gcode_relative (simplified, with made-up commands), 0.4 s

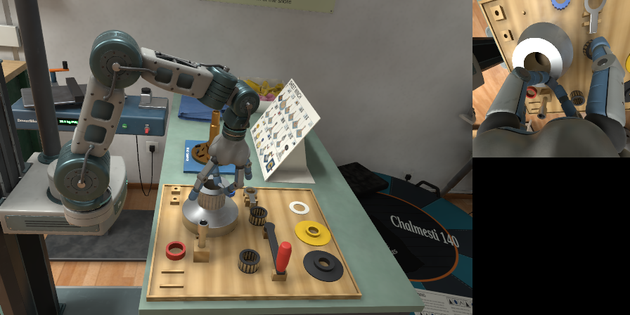R 463 -52 996, -8 5 -100, 58 -81 -9, 20, tips 0 -19 157, 98 0 156, 0 20 157, -99 0 155. Base. Camera 374 -851 1550, 13 86 -50, 99 -9 10

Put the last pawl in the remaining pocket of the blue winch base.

G91 G1 X1.8 Y0.9 Z-0.1 A-11.1 B11.2 C0.4 S4.9
